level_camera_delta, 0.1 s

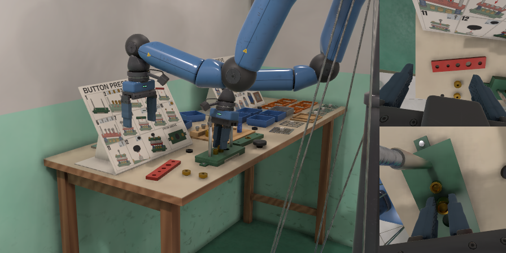R 105 455 1535, -12 98 -12, -71 0 71, 21. L -153 329 1378, 0 100 0, 63 0 78, 94. Base. Camera 502, 0 25 97, 100 0 0

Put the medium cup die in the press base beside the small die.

R500505500500500500491 L500500500
